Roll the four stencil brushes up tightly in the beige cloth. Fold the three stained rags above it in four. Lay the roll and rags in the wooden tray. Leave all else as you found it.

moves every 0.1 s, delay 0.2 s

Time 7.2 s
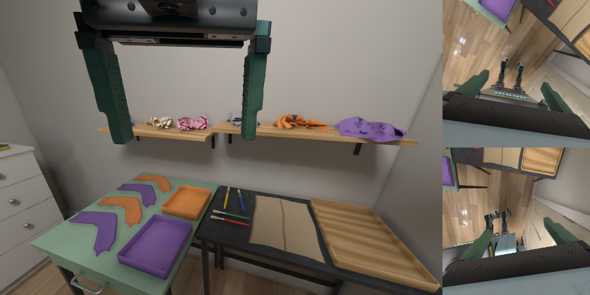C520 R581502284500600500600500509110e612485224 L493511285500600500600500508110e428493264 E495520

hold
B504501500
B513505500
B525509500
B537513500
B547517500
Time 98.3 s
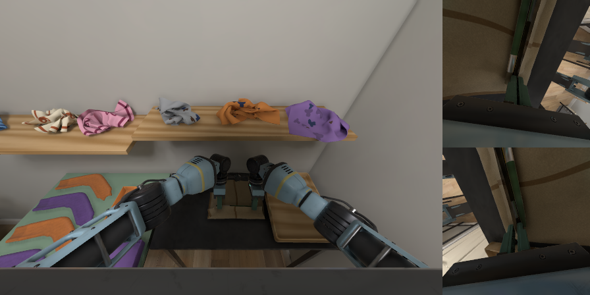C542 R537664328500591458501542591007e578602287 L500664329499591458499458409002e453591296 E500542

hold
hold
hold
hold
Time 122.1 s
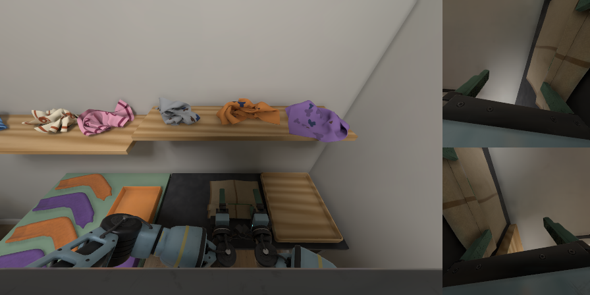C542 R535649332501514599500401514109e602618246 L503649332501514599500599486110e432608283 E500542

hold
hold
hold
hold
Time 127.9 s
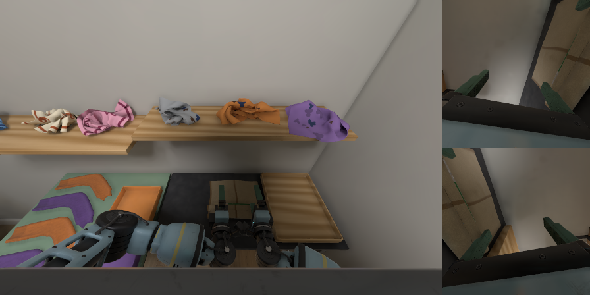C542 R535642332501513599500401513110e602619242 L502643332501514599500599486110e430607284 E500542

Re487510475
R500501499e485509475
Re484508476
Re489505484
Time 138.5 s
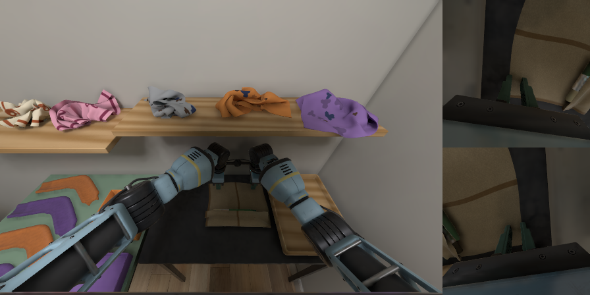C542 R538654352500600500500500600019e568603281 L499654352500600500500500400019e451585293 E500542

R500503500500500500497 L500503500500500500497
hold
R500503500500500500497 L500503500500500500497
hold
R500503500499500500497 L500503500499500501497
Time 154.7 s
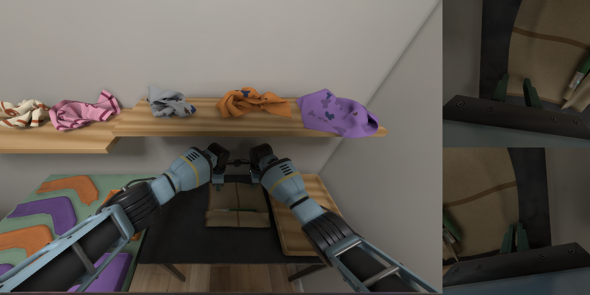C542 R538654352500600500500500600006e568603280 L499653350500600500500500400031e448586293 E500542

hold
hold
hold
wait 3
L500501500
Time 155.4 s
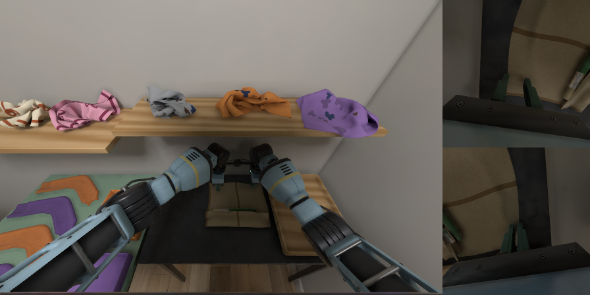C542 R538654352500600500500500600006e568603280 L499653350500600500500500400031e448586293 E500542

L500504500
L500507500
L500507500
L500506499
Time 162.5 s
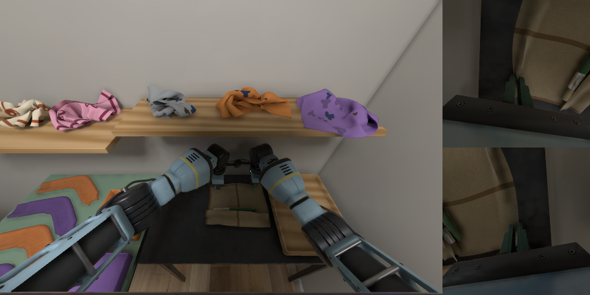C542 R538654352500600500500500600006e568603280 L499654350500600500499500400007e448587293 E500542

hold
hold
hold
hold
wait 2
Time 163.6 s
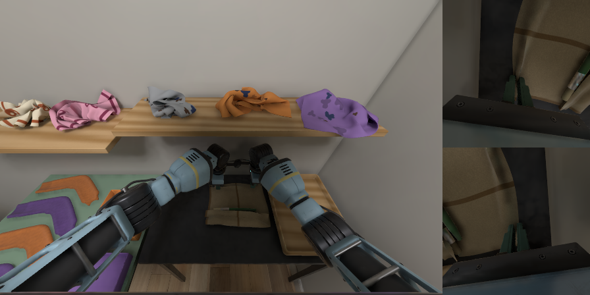C542 R538654352500600500500500600006e568603280 L499654350500600501499501400007e448587293 E500542

hold
hold
hold
R500503499499500500497 L500503500499500501497
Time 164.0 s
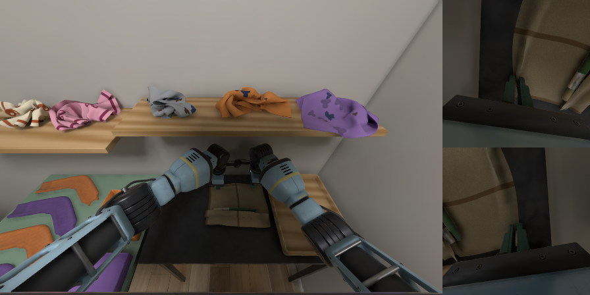C542 R538654352500600500500500600006e568603280 L499654350500600501499501400007e448587293 E500542

hold
hold
L499503499500500500500
hold
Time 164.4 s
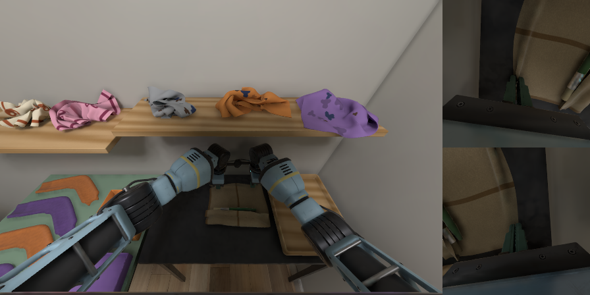C542 R538654352500600500500500600001e568603281 L499654350500600500499500400006e449587293 E500542

hold
L499503499499500500506
hold
hold
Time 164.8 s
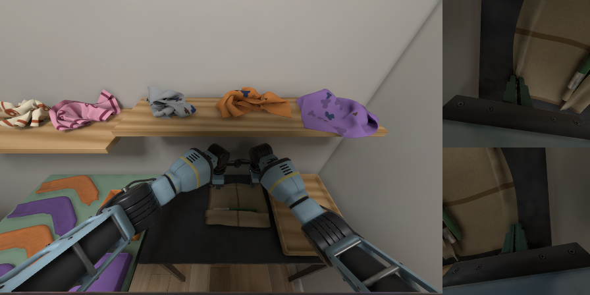C542 R538654352501600500500500600001e568603280 L499654350500600500499500400006e449587293 E500542

R500501499 L500501499
R500499499500501500500 L500498499
R500495499 L500494499
R500491498 L500490498
R500489497 L500489497
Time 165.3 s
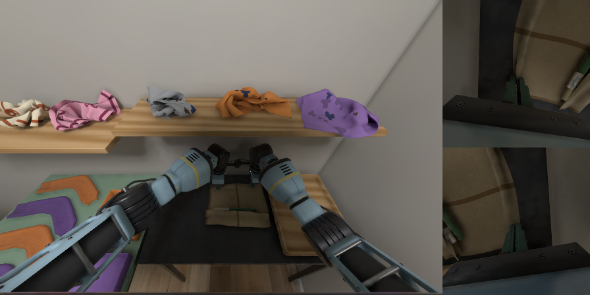C542 R538654351500600500501500600001e568603280 L499654349500600500499500400006e448587292 E500542

R500490496501500500500 L500490496501500500500
R500490496502500500500 L501490496502500500500
R500491495503500500500 L500491496502500501500
R499491494503500500500 L501491496503500500500
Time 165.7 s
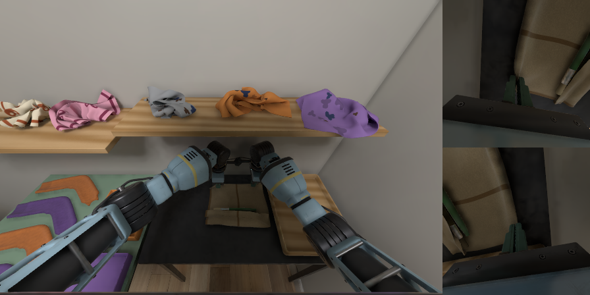C542 R538649350500600501501499600001e569604279 L499649348500600501499501400006e445587293 E500542

R499491494502500500500 L500492496503500500500
R500490495502500500500 L500492496502500500500
R500491495502500500500 L501492495502500500500
R500493496502500500500 L500493496502500500500
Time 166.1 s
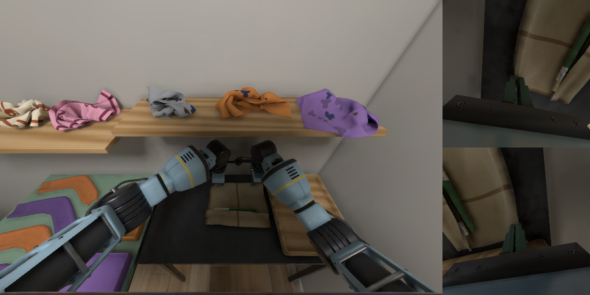C542 R537645348500600505501495600001e571606277 L499645347500600505499505400006e441588293 E500542

R500495498 L500495497
R500498499501500500500
hold
hold
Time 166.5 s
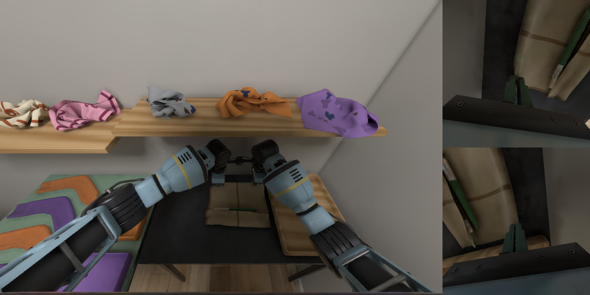C542 R538641346500600508501492600001e573607276 L499642345500600508499508400006e439588293 E500542

hold
R499500500
L500500500501500500500
R500500500
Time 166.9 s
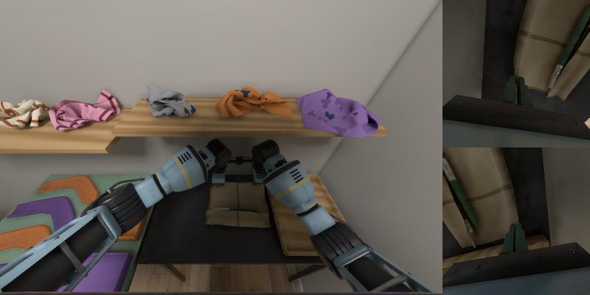C542 R538641346500600509501491600001e573607275 L499642345500600507499507400006e439588293 E500542

hold
hold
hold
hold
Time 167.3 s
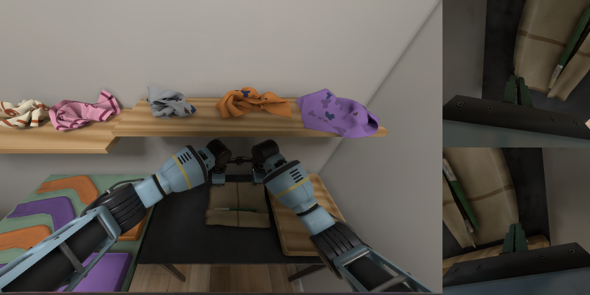C542 R537641346500600508501492600001e573607275 L499642345500600508499508400006e439588292 E500542

hold
hold
hold
hold
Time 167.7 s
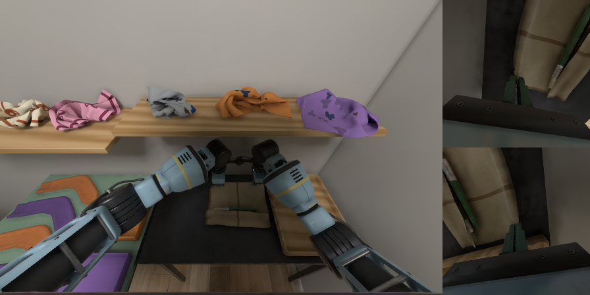C542 R537641346500600508501492600001e573607275 L499642345500600508499508400006e439588292 E500542

hold
hold
hold
hold
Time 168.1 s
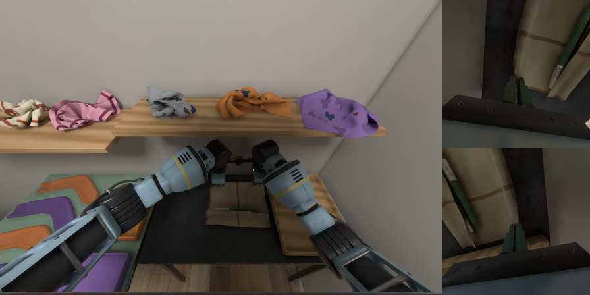C542 R537641346500600508501492600001e573607275 L499642345500600508499508400006e439588292 E500542

hold
hold
hold
hold
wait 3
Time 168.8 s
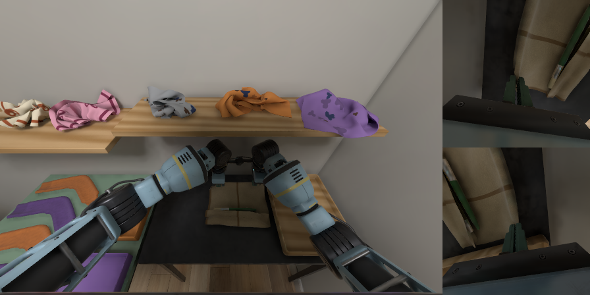C542 R537641346500600508501492600001e573607275 L499642345500600508499508400006e439588292 E500542

hold
hold
hold
hold
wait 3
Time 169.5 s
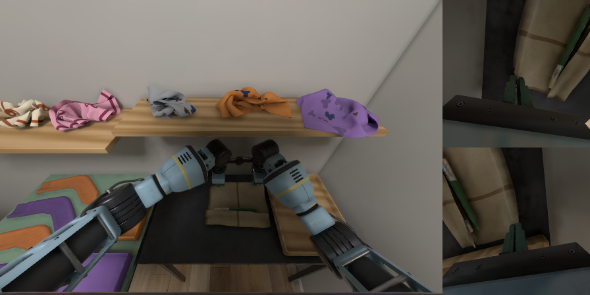C542 R537641346500600508501492600001e573607275 L499642345500600508499508400006e439588292 E500542

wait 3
R500497498501500500500 L500498499501500500500
R500494497503500500500 L500495497503500500500
R500491495506500500500 L500492495506500500500
R500489494507500500500 L500490493507500500500
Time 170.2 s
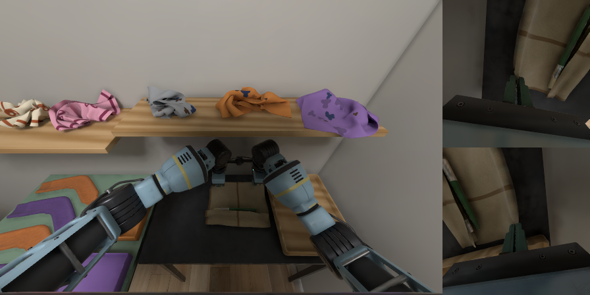C542 R537641345500600509501491600001e573607275 L499641345500600509499509400006e438588292 E500542

R500488494508500500500 L500489493507500500500
R500488493508500500500 L499489493508500501500
R500489492508500500500 L500490492508500501500
R500490490507500500500 L500491490507500500500
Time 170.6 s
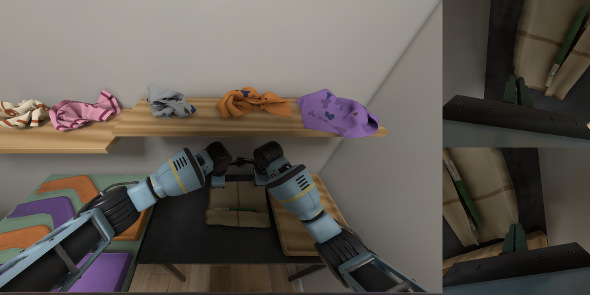C542 R537636343500598519501481598001e576610271 L499637342500598519500519402006e433590292 E500542

R500491489507500499500 L500493489506500500500
R500493489507500499500 L500493489507500500500
R500493489507500500500 L500493490507500500500
R500492489507500500500 L500493490507500500500
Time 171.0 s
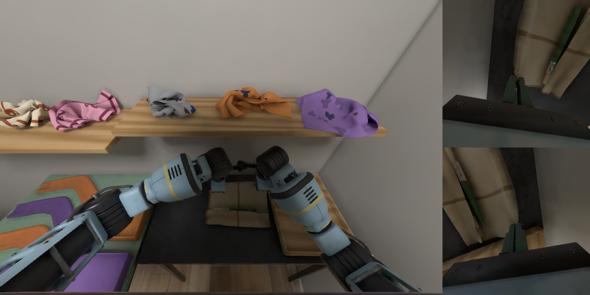C542 R537632339501595530501470595001e579613267 L499633338500596530500530404006e429591290 E500542

R500493488506500500500 L500494489507500500500
R500495487506500500500 L500495487506500500500
R500496487506500500500 L501496487505500500500
R500496487506500500500 L501496488506500500500
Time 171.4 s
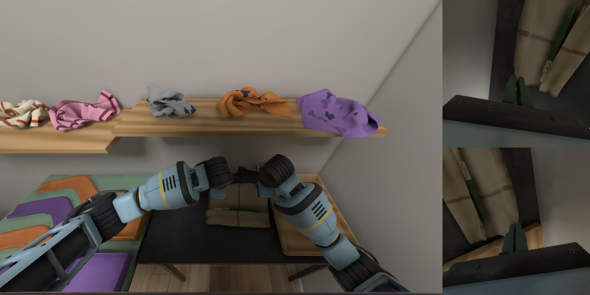C542 R537628334500592540501460592001e583616261 L499630334500592540500540408006e426593289 E500542

R500497487506500500500 L500497488506500500500e495500499
R500497487506500500500 L499497488505500501500e495500499
R500498486505500499500 L500497488505500501500
R500499486505500499500 L501499487505500500500
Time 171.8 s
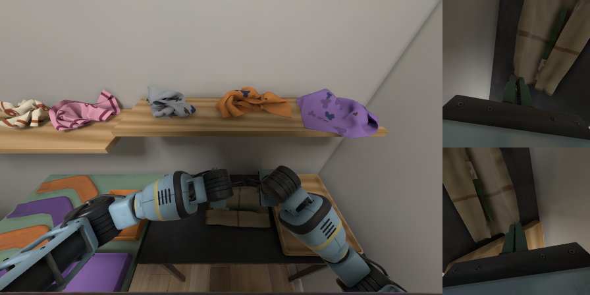C542 R537627328500587548502452587001e586618255 L499628328500588548500548412006e424594288 E500542

R500500487505500500500 L500500487505500500500
R500501486504499500500 L500501487505500500500
R500501486504500500500 L500502486505500500500
R499501487504500500500 L500502487504500500500
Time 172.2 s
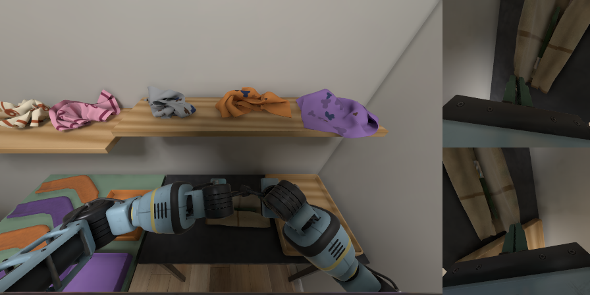C542 R537626322501583555501445583001e589620249 L499628323500584555500555416006e423595286 E500542

R499501489504500500500 L500501490503500500500
R500501492503500500500 L500501493502500501500
L500501496501500501500
L500500499
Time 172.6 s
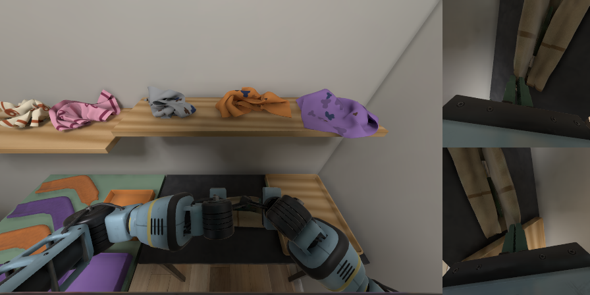C542 R537626316500580560501440580001e591621244 L499628317500580560500560420006e422598284 E500542

R500500500
hold
hold
hold
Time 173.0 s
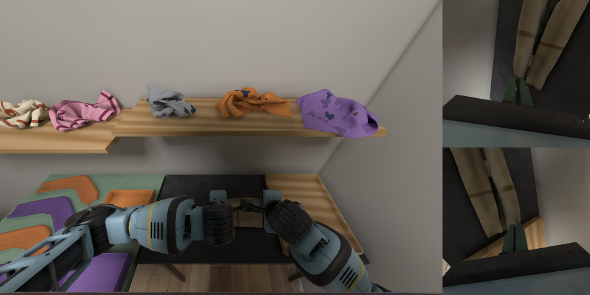C542 R537627315500579561501439579001e592621242 L499628316500579561499561421006e423598284 E500542

hold
hold
hold
hold
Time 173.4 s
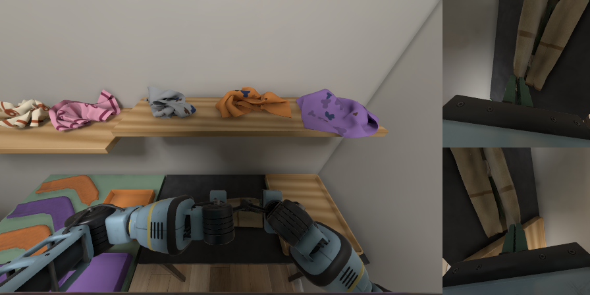C542 R537627315500579561501439579001e592621242 L499628316500579561499561421006e423598284 E500542

hold
hold
hold
hold
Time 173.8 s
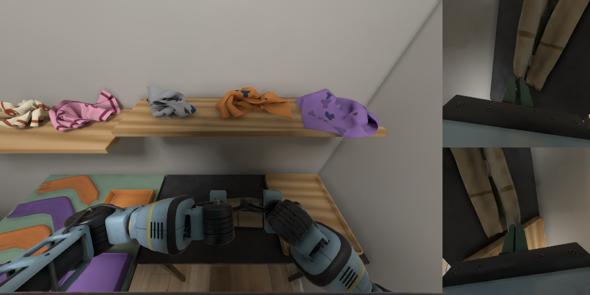C542 R537627315500579561501439579001e592621242 L499628316500579561499561421006e423598284 E500542

hold
hold
hold
hold
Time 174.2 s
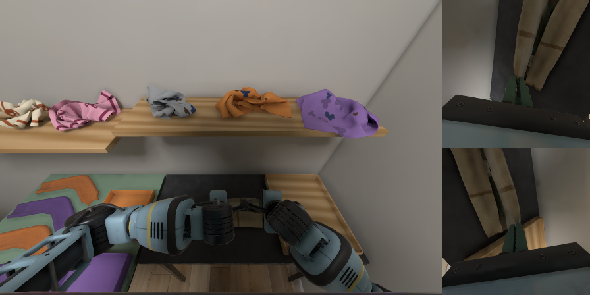C542 R537627315500579561501439579001e592621242 L499628316500579561499561421006e423598284 E500542

hold
hold
hold
hold
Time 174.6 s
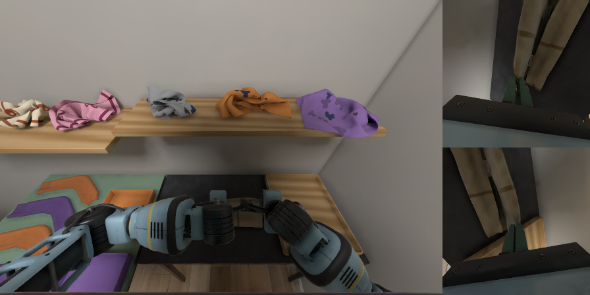C542 R537627315500579561501439579001e592621242 L499628316500579561499561421006e423598284 E500542

hold
hold
hold
hold
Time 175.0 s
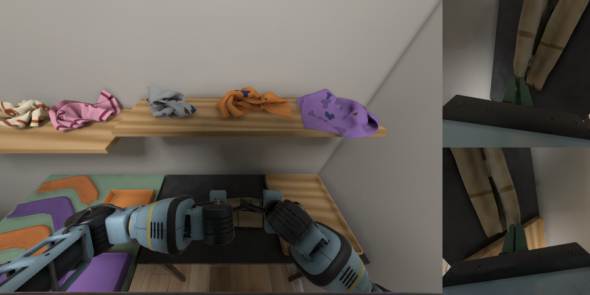C542 R537627315500579561501439579001e592621242 L499628316500579561499561421006e423598284 E500542

hold
hold
hold
hold
hold
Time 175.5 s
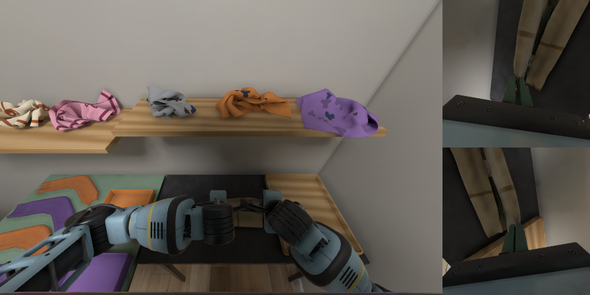C542 R537627315500579561501439579001e592621242 L499628316500579561499561421006e423598284 E500542

hold
hold
hold
hold
hold
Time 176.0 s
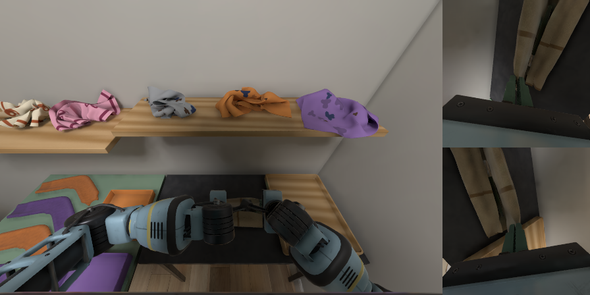C542 R537627315500579561501439579001e592621242 L499628316500579561499561421006e423598284 E500542

hold
hold
hold
hold
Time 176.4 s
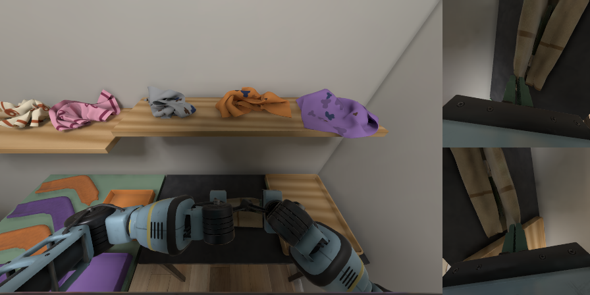C542 R537627315500579561501439579001e592621242 L499628316500579561499561421006e423598284 E500542

hold
hold
hold
hold
hold
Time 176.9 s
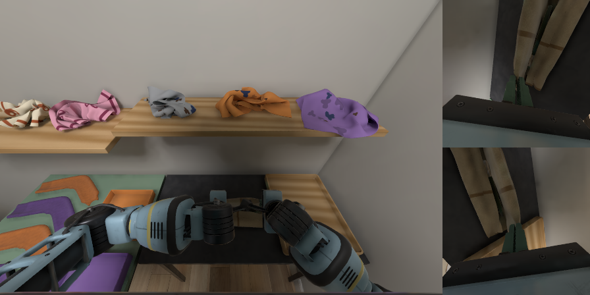C542 R537627315500579561501439579001e592621242 L499628316500579561499561421006e423598284 E500542

hold
hold
hold
hold
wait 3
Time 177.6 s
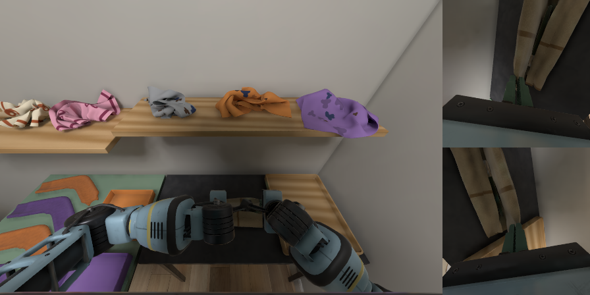C542 R537627315500579561501439579001e592621242 L499628316500579561499561421006e423598284 E500542

hold
hold
hold
hold
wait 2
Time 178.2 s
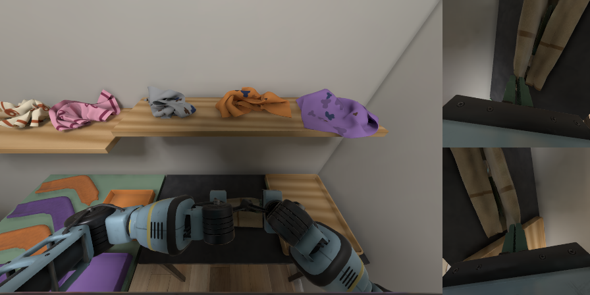C542 R537627315500579561501439579001e592621242 L499628316500579561499561421006e423598284 E500542

hold
hold
hold
hold
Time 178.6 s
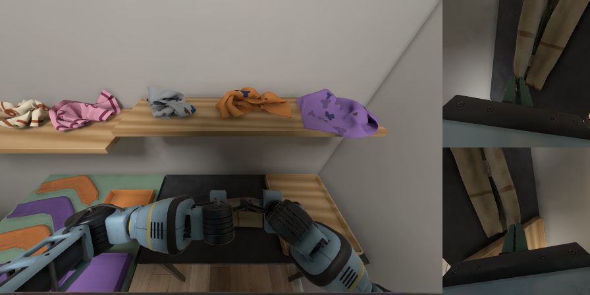C542 R537627315500579561501439579001e592621242 L499628316500579561499561421006e423598284 E500542

hold
hold
hold
hold
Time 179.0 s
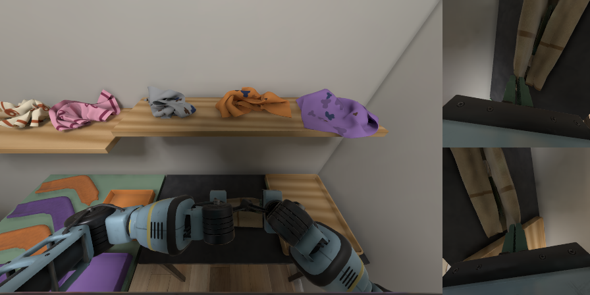C542 R537627315500579561501439579001e592621242 L499628316500579561499561421006e423598284 E500542

hold
hold
hold
R500500499 L500500498501500500500
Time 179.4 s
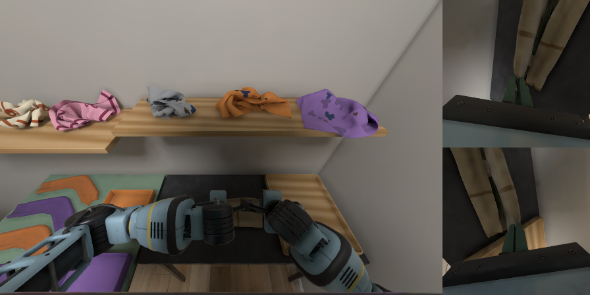C542 R537627315500579561501439579001e592621242 L499628316500579561499561421006e423598284 E500542

R500500497501500500500 L500500497
R500500494 L500500495501500500500
R500500492502500500500 L500499493502500500500
R500500492 L500499492
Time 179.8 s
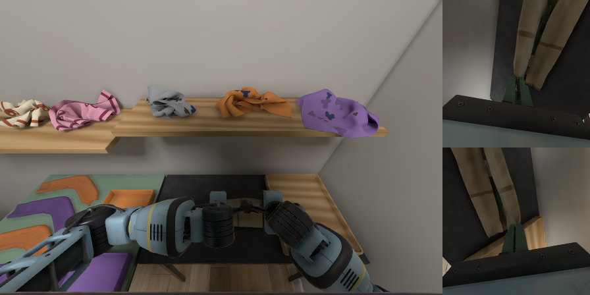C542 R537627314500579562501438579001e592621242 L499628315500579562499562421006e423598284 E500542

R500499493502500500500 L500499493501500500500
R500499493502500500500 L500500493502500500500
R500500492502500499500 L500500493502500500500
R500501492 L500501493502500500506
